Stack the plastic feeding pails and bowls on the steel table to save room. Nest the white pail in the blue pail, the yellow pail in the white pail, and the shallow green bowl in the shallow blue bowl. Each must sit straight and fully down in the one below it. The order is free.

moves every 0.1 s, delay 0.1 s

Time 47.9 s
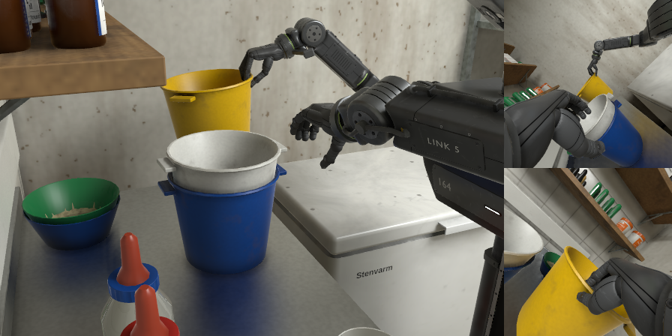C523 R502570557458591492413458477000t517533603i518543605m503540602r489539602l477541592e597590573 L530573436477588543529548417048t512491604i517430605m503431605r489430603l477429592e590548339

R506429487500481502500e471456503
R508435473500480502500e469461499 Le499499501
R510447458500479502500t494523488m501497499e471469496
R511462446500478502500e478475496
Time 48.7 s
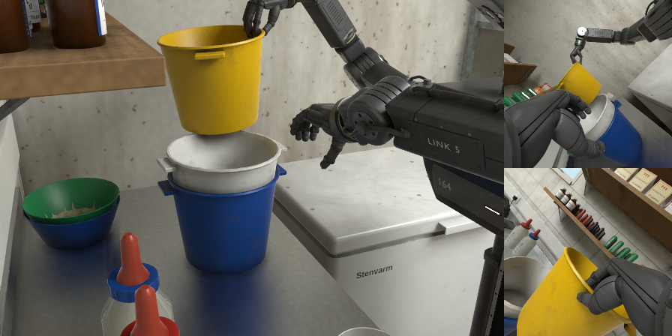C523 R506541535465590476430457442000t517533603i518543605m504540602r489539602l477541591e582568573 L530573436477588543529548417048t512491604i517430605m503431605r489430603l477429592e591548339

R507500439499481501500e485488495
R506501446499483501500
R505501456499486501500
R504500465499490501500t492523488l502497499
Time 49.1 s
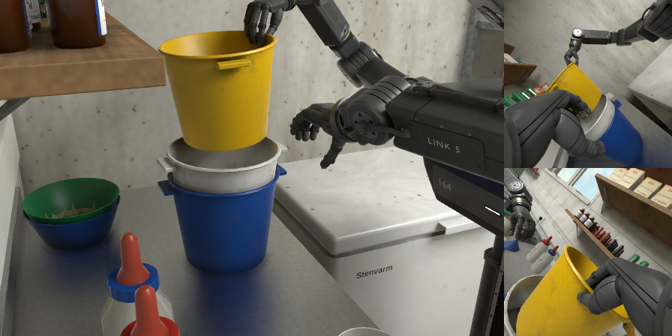C523 R509541513472591468446458427000t517533603i518543605m504540602r489539602l477542592e577565572 L530573436477588543529548417048t512491604i517430605m503431605r489430603l477429592e591548339

R504499476499493501500
hold
hold
Rt491523488
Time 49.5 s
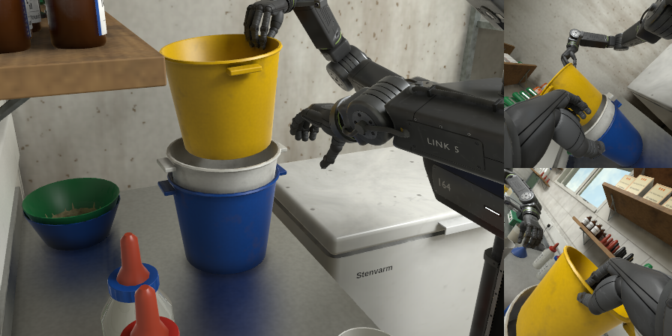C523 R509542506474590466452457424000t516533603i518543605m504540602r489539602l478542592e570567570 L530573436477588543529548417048t512491604i517430605m503431605r489430603l477429592e591548340

hold
R501498499499500501500
hold
hold
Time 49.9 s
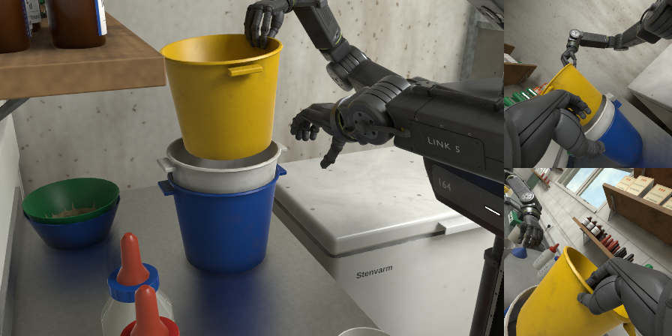C523 R509542506474590465452457424000t516532603i518543605m504540602r489539602l478542592e569567570 L530573436477588543528548417048t512491604i517430605m503431605r489430603l477429592e591548339

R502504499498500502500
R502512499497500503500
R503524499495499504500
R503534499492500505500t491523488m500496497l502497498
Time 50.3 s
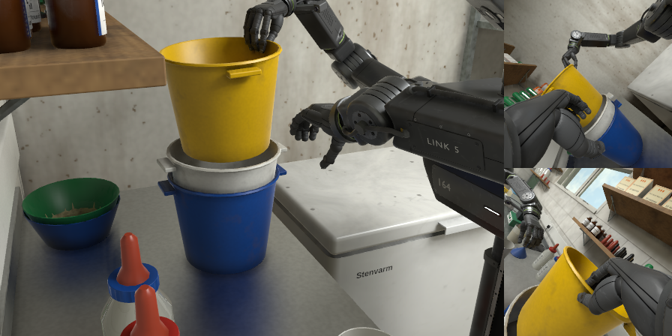C523 R509543506474590464452456424000t516533603i518543605m504540602r489539602l478542592e573565571 L530573436477588543529548417048t512491604i517430605m503431605r489430603l477429592e591548339

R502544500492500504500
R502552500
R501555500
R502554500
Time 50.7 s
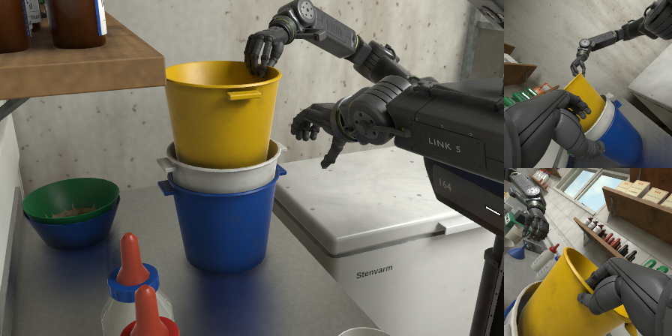C523 R509559505471586458455449427000t516532603i518543605m503540602r489539602l478541592e588564574 L530573436477588543528548417048t512491604i517430605m503431605r489430603l477429592e591548339

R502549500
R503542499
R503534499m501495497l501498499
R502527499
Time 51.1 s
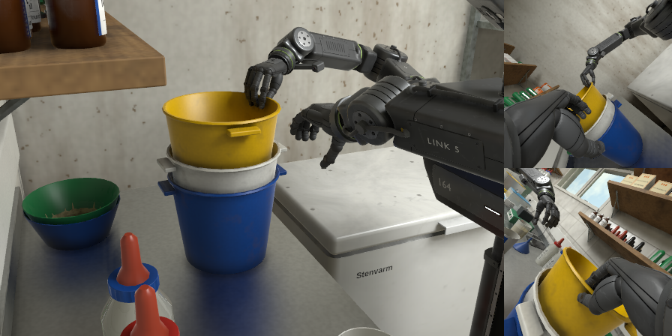C523 R509575505470586457454448428000t515532603i518543605m503540602r489539602l478541592e594566574 L530573436477588543528548417048t512491604i517430605m503431605r489430603l477429592e590548339

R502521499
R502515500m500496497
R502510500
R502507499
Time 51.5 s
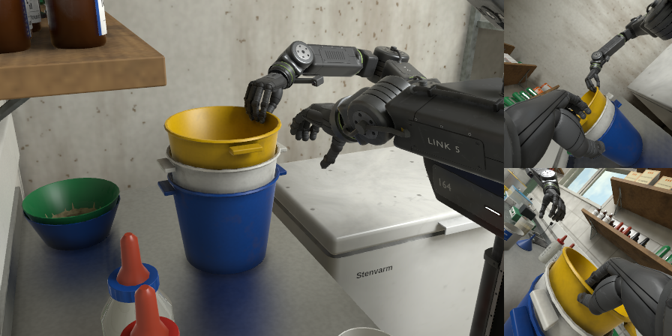C523 R509582505471586458454448427000t515532603i518543605m504540602r489539602l477542592e596567574 L530573436477588543529548417048t512491604i517430605m503431605r489430603l477429592e591548340

R501504499
R501502499
hold
hold
R501501499t493522490i498482491
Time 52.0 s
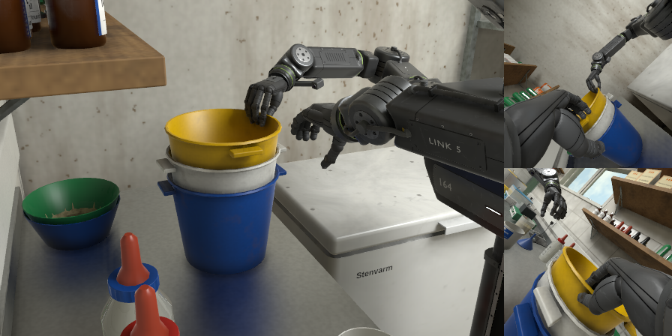C523 R509583505470586458454449427000t516532603i518544605m504540602r489539602l477542592e596567574 L530573436477588543528548417048t512491604i517430605m503431605r489430603l477429592e590548340

R501501499500500500500t496511496i499491496m500498499l500499499
R501500499t500499500i500499500m500501500l500501500
Ri500501500r500501500
R501499499t499498500i500501500m500502500r500502500l500501500
Rt499498500i500501499m500502500r500503500l499502500
R502498499t499497500i500503499m500503500r500504500l499503500
Rt497489501i500513500m500512502r500511500l500511500
Rt497482501i500517500m500515502r499519500l500516500
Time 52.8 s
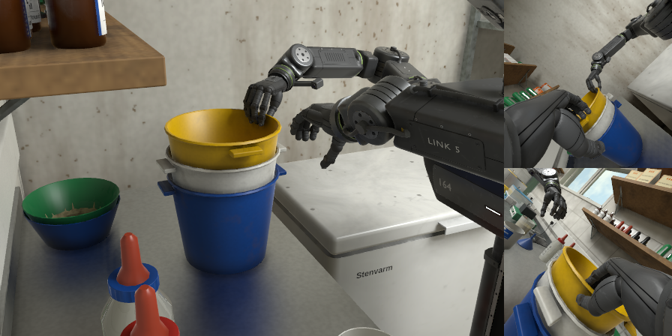C523 R509583505471586458454449427002t516530603i518546605m504543602r489541602l477545592e596567574 L530573436477588543529548417048t512491604i517430605m503431605r489430603l477429592e590548340

Rt497480501i500519500m500517502r500522500l500521500
Rt498487501i500513500m500517502r501516500l499515501
Rt499495500r501511500l500512500
R501499499t500499500i500503500r501506500
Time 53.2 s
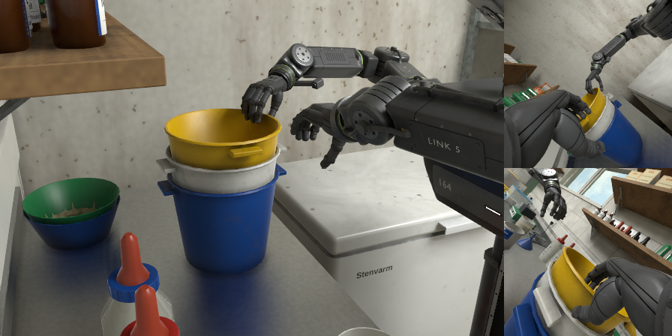C523 R509583505470586458454448427037t513512604i518564605m504559604r489562602l477564592e596567574 L530573436477588543528548417048t512491604i517430605m503431605r489430603l477429592e590548340

Rr500504500
R501498499m500501500
R503492500
R505484502
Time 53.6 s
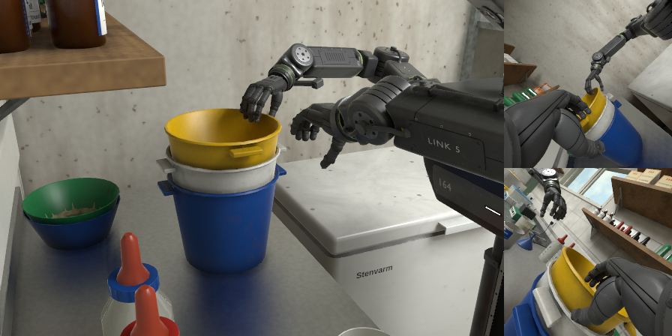C523 R509583505470586458454448427047t513509604i518569605m504569606r490570602l477572592e596567574 L530573436477588543528548417048t512491604i517430605m503431605r489430603l477429592e590548340

R507473507
R509464512
R509459520
R508459527
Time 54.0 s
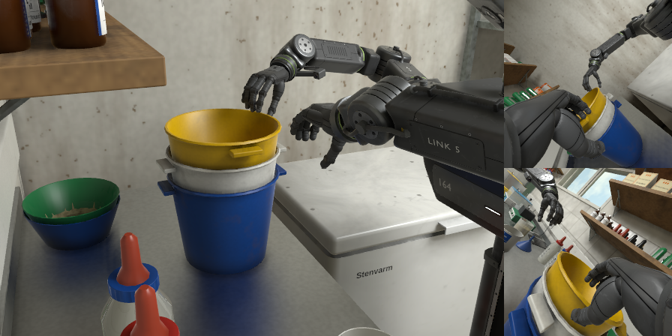C523 R510578506470586458454449427048t513509604i518569605m504569606r489570602l477572592e597566574 L530573436477588543528548417048t512491604i517430605m503431605r489430603l477429592e590548340

R507463530
R506468530
R505474526
R504480522
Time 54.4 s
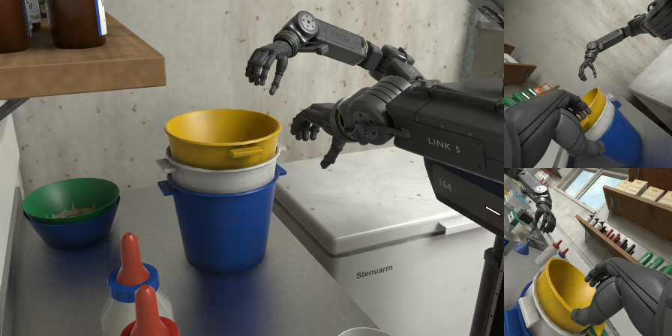C523 R512564516470586458454448427048t513509604i518569605m504569606r489570602l477572592e598567574 L530573436477588543528548417048t512491604i517430605m503431605r489430603l477429592e590548340

R503486514
R502492508
hold
hold
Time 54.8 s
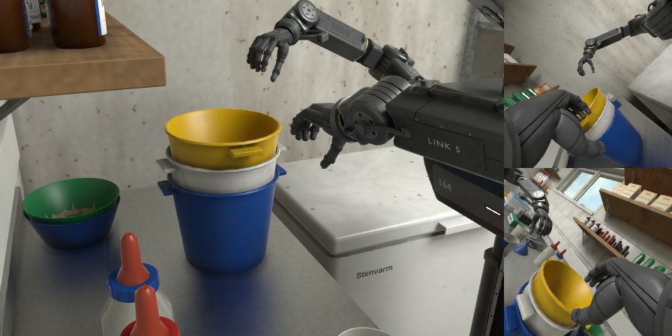C523 R513559522470586458454448427048t513509604i518569605m504569606r489570602l477572592e598567574 L530573436477588543528548417048t512491604i517430605m503431605r489430603l477429592e590548339

hold
hold
hold
hold
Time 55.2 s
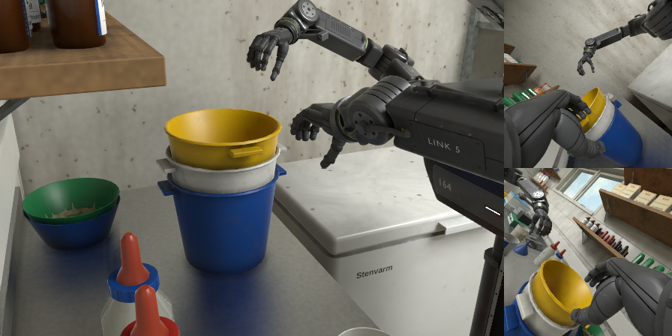C523 R513559522470586458454448427048t513509604i518569605m504569606r489570602l477572592e598567574 L530573436477588543529548417048t512491604i517430605m503431605r489430603l477429592e590548339

hold
hold
hold
hold
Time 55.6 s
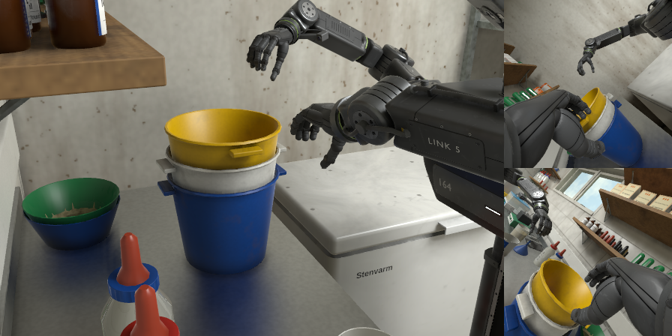C523 R513559522470586458454448427048t513509604i518569605m504569606r489570602l477572592e598567574 L530573436477588543528548417048t512491604i517430605m503431605r489430603l477429592e590548339

done
